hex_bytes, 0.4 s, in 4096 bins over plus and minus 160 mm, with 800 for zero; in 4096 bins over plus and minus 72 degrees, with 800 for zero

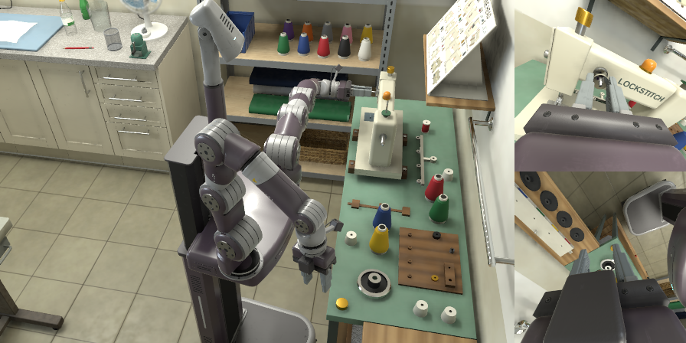R 106 1085 778, 11 99 -8, -80 14 58, 44. L 404 1187 1773, 98 0 -22, -21 -26 -94, 25. Base. Camera 1418, -3 67 74, 100 4 0

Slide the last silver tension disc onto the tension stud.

8008008008008008008947FD7FE8D4800800800FFF800800800
